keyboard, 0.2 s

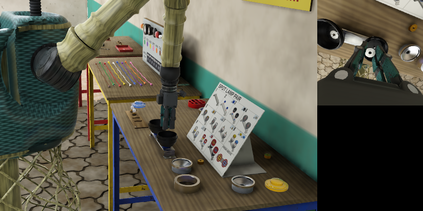R 56 622 1663, -1 100 2, 27 2 -96, 25. Base. Camera 751, 1 31 95, 100 -3 0

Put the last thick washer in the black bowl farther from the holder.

> d5 f12 s12 x3
